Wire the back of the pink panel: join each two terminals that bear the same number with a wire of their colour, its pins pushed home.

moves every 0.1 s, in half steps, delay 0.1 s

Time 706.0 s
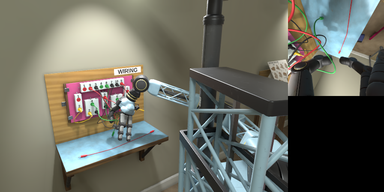C517 R457616490442581497552534422017t500478657i530625657m500519660r470625657e608598479

Rt500503500m500495500
Rt500503500m500495500
Rt500504500m500495500
Rt500504500m500495500
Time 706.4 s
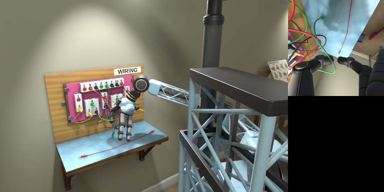C517 R457616490442581497552534422009t500481658i530625657m500513660r470625657e608598479

Rt500504500m500495500
Rt500504500m500495500
Rt500504500m500497500
Rt500505500
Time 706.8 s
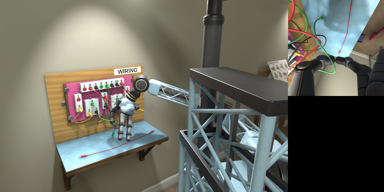C517 R457616490442581497552534422000t500485658i530625657m500508660r470625657e608598479

Rt500505500
Rt500501499m500498499
Rt500501498i500497502m500495498r500495504
Rt500501498i500495504r500493506
Ri500495504m500496498r500493506
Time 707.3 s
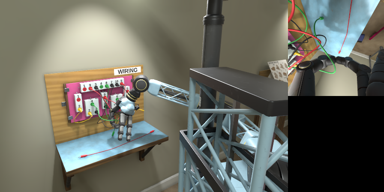C517 R457616490442581497552534422000t500488658i530624658m500508661r470624657e608598479

Ri500492506r500493505
Ri500492506r500493505
Ri500493505r500494504
Ri500496503
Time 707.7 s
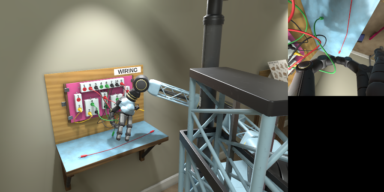C517 R457616490442581497552534422000t500487658i530615664m500507660r470614665e608598479

Ri500497502r500498502
Rt500501499
R503496498m500498498r500499501
R506490495502502499500
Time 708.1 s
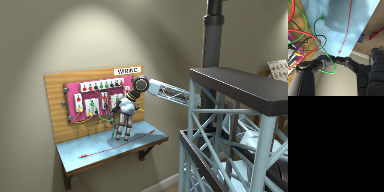C517 R457616490442581497552534422000t500487658i530611667m500507660r470612667e608598479

R511478495502504499500
R514470492503506498500e491468501
R517460490505508496500t500504498i500501500m500493497r500501499e493460500
R519454486506508498500t500509494i500499500m500484490r500499500e490454500
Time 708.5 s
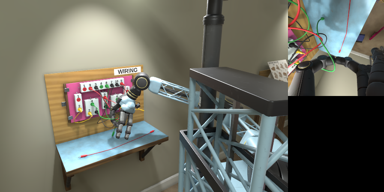C517 R459612489443582499551535421000t500487658i530611668m500507660r470610668e609594479

R522450486505510496500t500515491i500495503m500477484r500496502e494452499
R522450489505510496500t500515491i500493504m500477484r500492505e492450499
R522458489504510495500i500492505r500492505e493450497
R525460490504512495500i500492505r500492505e492448496
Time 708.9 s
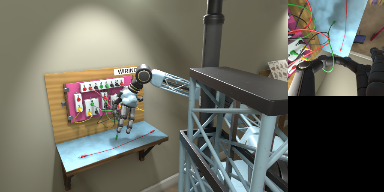C517 R462602487445583506546537419000t500489657i530607670m500505659r470607670e611586478

R526460489501514494500i500492504r500493504e492450496
R527462490501514494500e489452495
R527464493500514493500i500496502r500497501
R529464492500514493500t500514491i500497501r500498501
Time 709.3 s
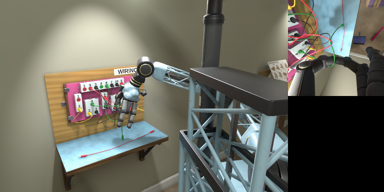C517 R467594485449585512540536416000t500489657i530598675m500505659r470598675e613577477

R527462490501514494500r500498501
R527464490501514494500r500498501e490456493
R526466491499512496500e485462493
R521472492499510496500e486468495
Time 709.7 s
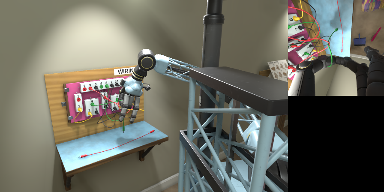C517 R472586484454587518533535412000t500489657i530594676m500505659r470596676e615567475

R516480496500506497500
R511488495502504499500
R509494499
hold
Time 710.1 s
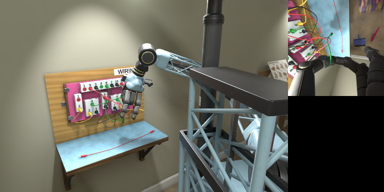C517 R475582483457588520529534411000t500489657i530594676m500505659r470595676e615563474

R503500498500500500500
R502502499
R502500499
hold
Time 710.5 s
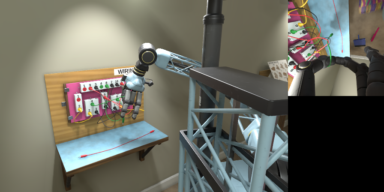C517 R476582483458588520529534410000t500489657i530594676m500505659r470595676e615562474

hold
hold
hold
R506498498500502500500
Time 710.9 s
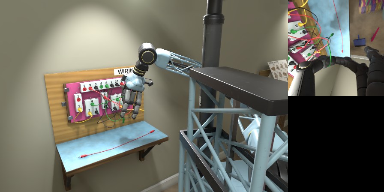C517 R475582483458588520529534410000t500489657i530594676m500505659r470595676e615562474

R508494497
R513488493499504498500
R516482491498506497500
R521474488495508496500e482474496
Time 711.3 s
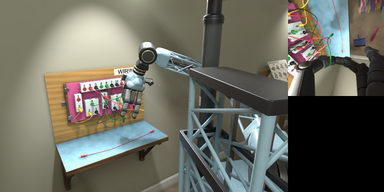C517 R476581482459589520528533410000t500489657i530594676m500505659r470595676e615561473

R524470485495508496500e484474494
R526468484495510496500e484468492
R527466483496510495500e484466492
R526468484496510495500
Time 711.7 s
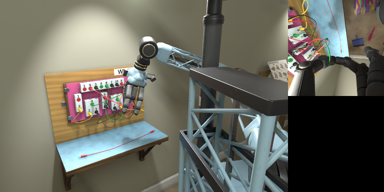C517 R480575480463591519524529407000t500489657i530594676m500505659r470595676e616556472

R524470485496510495500
R521472485496508495500
R521476488496506495500
R517482490
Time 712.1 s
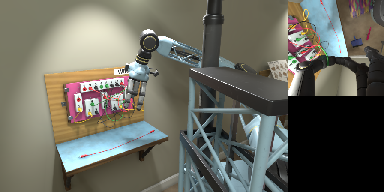C517 R484569477467593519519526405000t500488657i530594676m500505659r470595676e616550470

R514486492500504500500
Rt500515490
hold
hold
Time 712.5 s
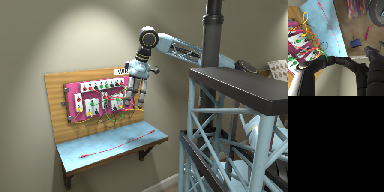C517 R485568476470594517517523404000t500488658i530594676m500504659r470595676e615548469

hold
hold
R505494496
R499494498502502503500e478498504
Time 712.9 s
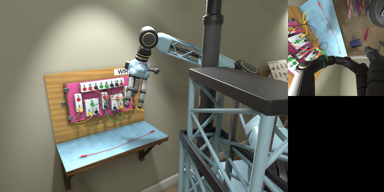C517 R485568476470594517517523404000t500488658i530594676m500504659r470595676e615548469

R488494501e468496503
R477498499502504503500e460490502
R467498489502508503500e453480499
R461498476501514502500e443472496
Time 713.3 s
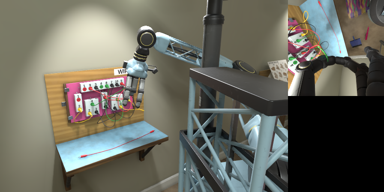C517 R482567477470594518516523404000t500488657i530594676m500505659r470595676e612548469

R459498468501518502500e438466493
R458498462501518502500e434464491
R458496462501518502500m500477484e433464489
R460496462501518502500e432466487
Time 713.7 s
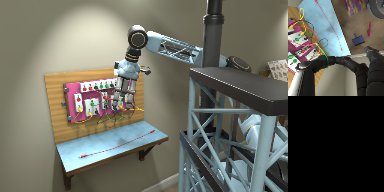C517 R473567471471593521505524403000t500488657i530594676m500505659r470595676e604542468

R470498472500514500500
R482498481500510500500
hold
R499500496
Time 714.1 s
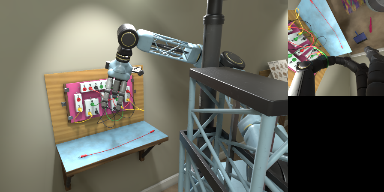C517 R466566465474593525495524403000t500488657i530594676m500505659r470595676e596537466

hold
hold
hold
hold
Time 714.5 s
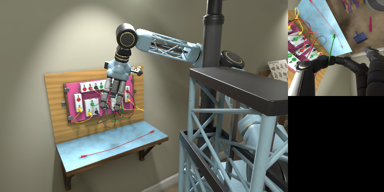C517 R466566465474593525494524403000t500488657i530594676m500505659r470595676e596536466

hold
hold
hold
hold
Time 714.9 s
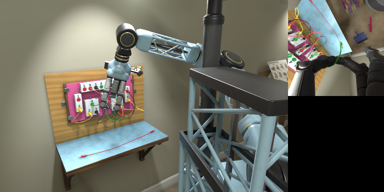C517 R466566465474593525494524403000t500488657i530594676m500505659r470595676e596536466

hold
hold
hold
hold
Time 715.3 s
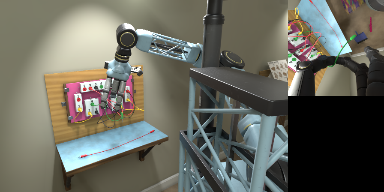C517 R466566465474593525494524403000t500488657i530594676m500505659r470595676e596536466

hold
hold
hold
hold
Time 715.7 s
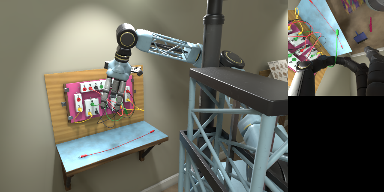C517 R466566465474593525494524403000t500488657i530594676m500505659r470595676e596536466

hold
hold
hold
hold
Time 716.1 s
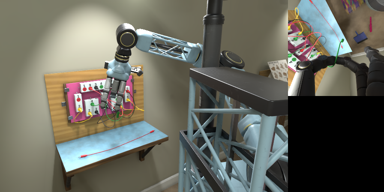C517 R466566465474593525494524403000t500488657i530594676m500505659r470595676e596536466

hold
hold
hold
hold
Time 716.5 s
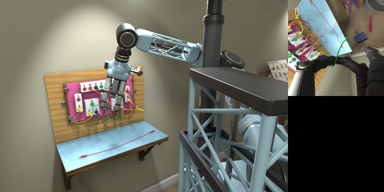C517 R466566465474593525494524403000t500488657i530594676m500505659r470595676e596536466

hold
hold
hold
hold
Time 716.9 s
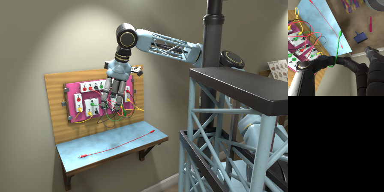C517 R466566465474593525494524403000t500488657i530594676m500505659r470595676e596536466

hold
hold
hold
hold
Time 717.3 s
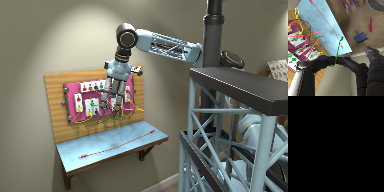C517 R466566465474593525494524403000t500488657i530594676m500505659r470595676e596536466

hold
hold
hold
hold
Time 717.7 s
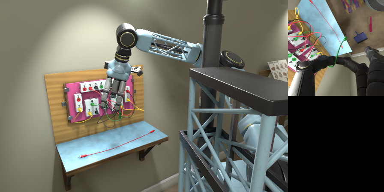C517 R466566465474593525494524403000t500488657i530594676m500505659r470595676e596536466

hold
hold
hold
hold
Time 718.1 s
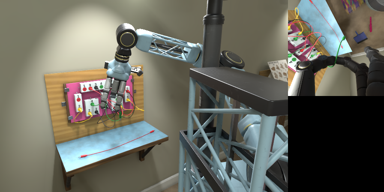C517 R466566465474593525494524403000t500488657i530594676m500505659r470595676e596536466

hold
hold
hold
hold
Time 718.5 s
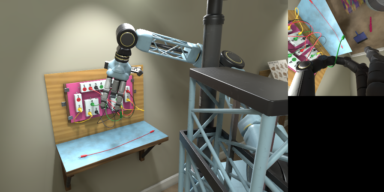C517 R466566465474593525494524403000t500488657i530594676m500505659r470595676e596536466

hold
R497506500498504501500
R490512500495508504500
R478522501492514506500
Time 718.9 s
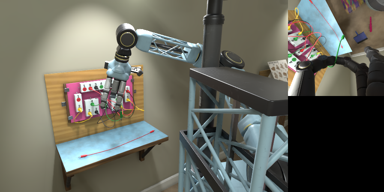C517 R466566465474593525493524403000t500488657i530594676m500505659r470595676e595536466

R470532502490520510500e457518509
R457540502487526512500e449524512
R452548502484530512500e447526511
R448550503482532513500e445526510
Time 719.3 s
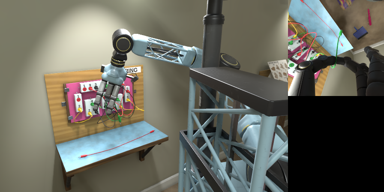C517 R459572465472593522479516404000t500488657i530594676m500505659r470595676e591540467

R448548503483532514500e447528509
R448548503483530514500e450528509
R449548505485530513500e451530508
R451544508486528515500e454530508
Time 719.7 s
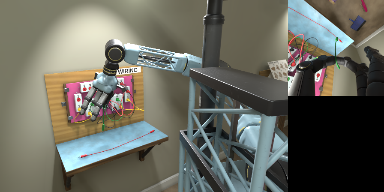C517 R448582466468593517457502410000t500488657i530594676m500505659r470595676e584545470

R453542509487526517500e459532508
R453536514489522515500e461534508
R454536518492520516500
R455534520492520516500
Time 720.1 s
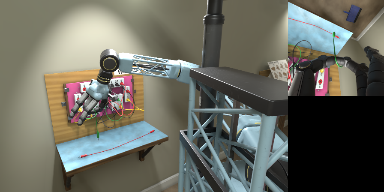C517 R438590468463591515441489420000t500488657i530594676m500505659r470595676e578551471

R458532520492520516500
R457532519492518516500e465534506
R455532520493518517500e465538506
R456534522493518517500e464536504
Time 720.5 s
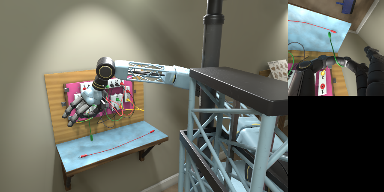C517 R428597472456588515432478430000t500488657i530594676m500505659r470595676e574557473

R457532519492518516500e462534502
R455532520492520516500e460536502
R455532520493520517500
R458532520494518516500
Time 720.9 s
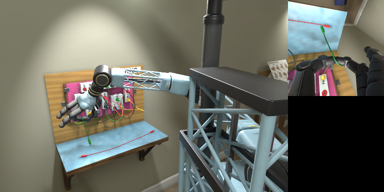C517 R418603476449584516426467441000t500488657i530594676m500505659r470595676e570564474

R462530520495516514500
R466528517497514510500
R470526517499512508500e462524495
R477524516501508504500e462524495
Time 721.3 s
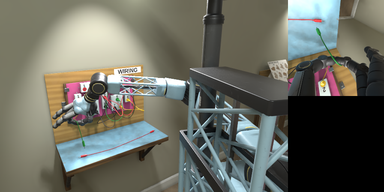C517 R409610480444580520423458452000t500488657i530594676m500505659r470595676e565569474

R480522517501506504500
R481520514501506502500
R482520516501506502500
R481520514503506500500
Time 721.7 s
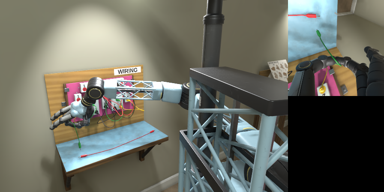C517 R404614484443579523422456456000t500488657i530594676m500505659r470595676e561572474

R483520514504506502500
R482520513
R487520512501504502500
R491522509501504502500e471518494
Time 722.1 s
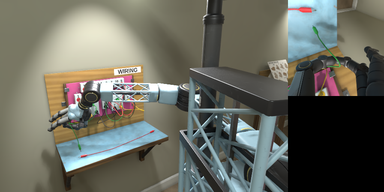C517 R400618487443578526420456458000t500488657i530594676m500505659r470595676e557573473

R496522508
R502522506
R504522502
R507520500
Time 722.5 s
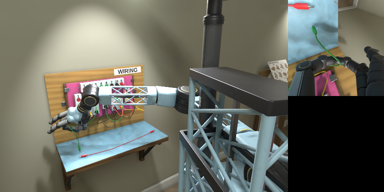C517 R399623489443578527420456459000t500488657i530594676m500505659r470595676e555576473

R507518500
R507512500
R504508499
hold
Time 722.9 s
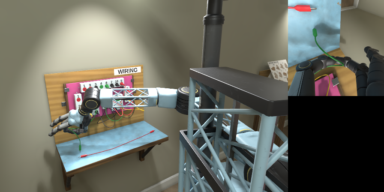C517 R399626489443578527420456459000t500488657i530594676m500505659r470595676e557577473

hold
hold
R506502498502502499500
R512502499500502497500e485504496
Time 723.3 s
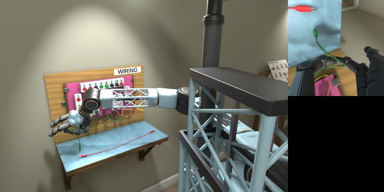C517 R400626489443578527420456459000t500488657i530594676m500505659r470595676e557577473

R522502499502502496500e492504499
R531504502501504494500
R540504501504504492500
R544504500506504491500
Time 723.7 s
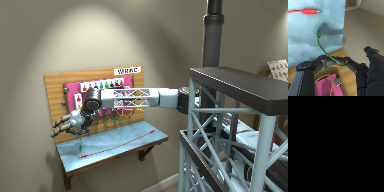C517 R403627489446579529418459460000t500488657i530594676m500505659r470595676e558577474

R547508501506506491500
R544510500504506492500e504490499
R544514503504504492500e503498500
R542518504504504492500e503498500
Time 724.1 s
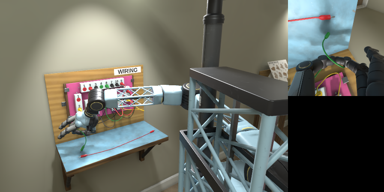C517 R412628489452581534415465462000t500488657i530594676m500505659r470595676e563572474

R542520504504504492500e502492499
R542522504504504492500e504494499
R542524507504504492500e503500500
R541522505505504494500e500498500
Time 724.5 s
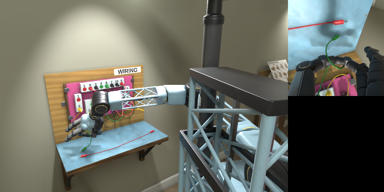C517 R421632490457582538412471463000t500488657i530594676m500505659r470595676e568571475

R538524505505502494500
R536524506505502494500
R531526505504502495500e498508501
R528528505504502495500
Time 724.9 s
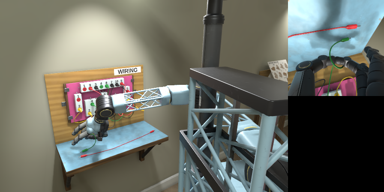C517 R428637491461582542410476464000t500488657i530594676m500505659r470595676e572570476

R527530507
R526526509505500496500
R527526507
R526528506503500498500
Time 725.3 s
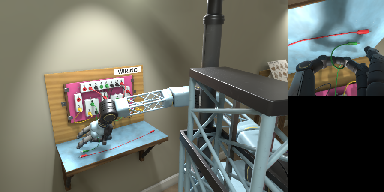C517 R434642493464582544409479464000t500488657i530594676m500505659r470595676e575571477

R523524505503500498500e494514502
R519520506503500498500
R515516504
R512512503500502497500
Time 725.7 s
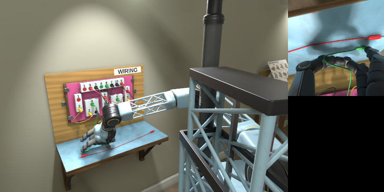C517 R438647494465581546409481463000t500488657i530596675m500505659r470595676e578573477

hold
R503506500
hold
Rm500478484
